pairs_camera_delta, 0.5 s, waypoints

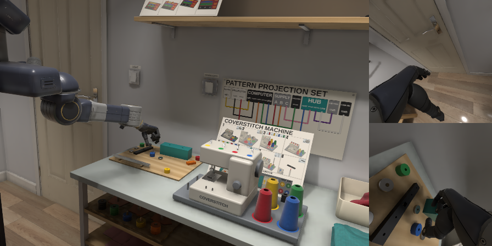R -167 125 1548, 40 91 -9, 58 -17 80, 19, tips 16 22 106, 17 70 107, 6 44 73, -9 40 65, -21 39 59. L -734 -101 1492, -6 97 25, 17 26 -95, 96, tips 15 12 123, 21 -106 124, 4 -106 125, -13 -107 122, -28 -104 102. Base. Camera 579, 6 -97 -25

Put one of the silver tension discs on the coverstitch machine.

R: position x=+0 y=+0 z=+0 rotation rx=+0.1 ry=+0.0 rz=+0.0 grip=+2 thumb thumb_x=+0 thumb_y=-1 thumb_z=+1 index index_x=+0 index_y=+3 index_z=+1 middle middle_x=+0 middle_y=+0 middle_z=+2 ring ring_x=+0 ring_y=+0 ring_z=+0 little little_x=+0 little_y=+0 little_z=+1 | L: position x=-1 y=-1 z=+0 rotation rx=+0.1 ry=-0.1 rz=+0.3 | base forward=+0 left=+0 turn_left=+0.0
